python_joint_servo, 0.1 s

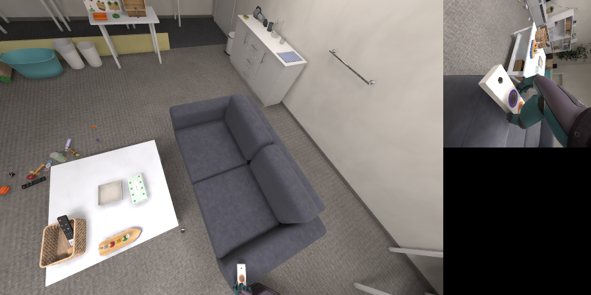R joints 61 2 26 95 18 45 -80, 478 -258 704, 13 -52 -84, 91 41 -11, 46, tips 16 17 124, 24 78 125, 7 77 125, -10 43 56, -22 42 51. Torso joints 174. Base. Camera 886 -406 1864, 8 -49 -87, -90 -41 16
arm.servo_j([1.058, 0.039, 0.458, 1.650, 0.312, 0.777, -1.397])
arm.gripper.move(0.046)
arm.move_thumb(0.016, 0.017, 0.124)
arm.move_index(0.024, 0.078, 0.125)
arm.move_middle(0.007, 0.077, 0.125)
arm.move_ring(-0.010, 0.043, 0.056)
arm.move_little(-0.022, 0.042, 0.051)
torso.move(0.174)
base.move(0.000, 0.000, 0.000)

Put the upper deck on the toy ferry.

arm.servo_j([1.058, 0.039, 0.458, 1.649, 0.311, 0.777, -1.396])
arm.gripper.move(0.031)
arm.move_thumb(0.018, 0.052, 0.114)
arm.move_index(0.023, 0.064, 0.122)
arm.move_middle(0.006, 0.057, 0.119)
arm.move_ring(-0.011, 0.042, 0.056)
arm.move_little(-0.021, 0.041, 0.052)
base.move(0.050, 0.042, -0.052)
